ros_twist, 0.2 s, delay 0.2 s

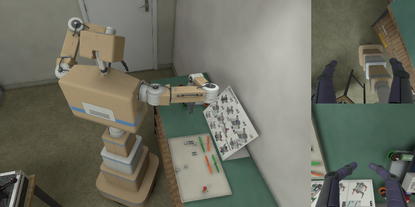R 300 -445 100, 1 0 -100, 91 42 1, 28, tips 0 -23 146, 0 22 146. L 383 144 279, 0 0 -100, 0 -100 0, 126, tips 0 75 146, 0 -74 147. Base. Camera -698 -550 1293, 62 23 -75, 33 -94 -1

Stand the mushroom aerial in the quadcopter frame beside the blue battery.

right_twist: {linear: {x: -0.216, y: -0.093, z: -0.010}, angular: {x: -0.01, y: -0.01, z: 0.02}}
right_gripper: {position: 0.028}
right_thumb: {thumb_x: 0.000, thumb_y: 0.000, thumb_z: 0.000}
right_index: {index_x: 0.000, index_y: 0.000, index_z: 0.000}
left_twist: {linear: {x: 0.000, y: 0.000, z: 0.000}, angular: {x: 0.00, y: 0.00, z: 0.00}}
left_gripper: {position: 0.126}
left_thumb: {thumb_x: 0.000, thumb_y: 0.000, thumb_z: 0.000}
left_index: {index_x: 0.000, index_y: 0.000, index_z: 0.000}
cmd_vel: {linear: {x: 0.000, y: 0.000}, angular: {z: 0.00}}
